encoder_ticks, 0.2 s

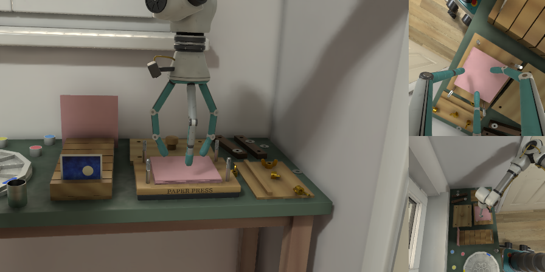R joints 62 66 -98 118 65 -69 45, 407 -329 69, -8 -1 -100, 97 21 -8, 73, tips 0 -41 199, 38 22 199, -38 22 199. Torso joints 483. Base. Camera -451 -380 380, 95 2 -30, 4 -100 5
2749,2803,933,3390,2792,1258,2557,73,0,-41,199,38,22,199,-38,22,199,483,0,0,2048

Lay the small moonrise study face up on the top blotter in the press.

2758,2780,938,3363,2817,1237,2546,56,0,-36,199,28,16,199,-28,16,199,483,0,0,2048
